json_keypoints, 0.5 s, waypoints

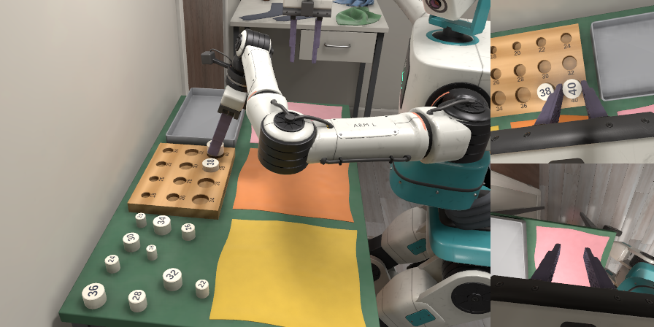R 414 -236 998, -1 9 -100, -98 -18 0, 50. L 544 135 901, 33 6 -94, 18 -98 0, 39. Base. Camera 200 1015 1468, 25 -80 -55, -95 -30 0
{"right": {"points": [415.7, -246.6, 1117.9, 448.7, -229.9, 998.5, 379.8, -242.3, 998.3]}, "left": {"points": [504.7, 128.1, 1013.5, 549.6, 106.5, 900.5, 539.2, 164.3, 900.6]}, "base": [0.0, 0.0, 0.000]}

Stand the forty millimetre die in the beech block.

{"right": {"points": [415.6, -246.8, 1117.6, 448.4, -229.7, 998.2, 379.6, -242.9, 998.0]}, "left": {"points": [504.5, 128.4, 1008.7, 549.0, 108.9, 895.7, 539.9, 161.8, 895.8]}}
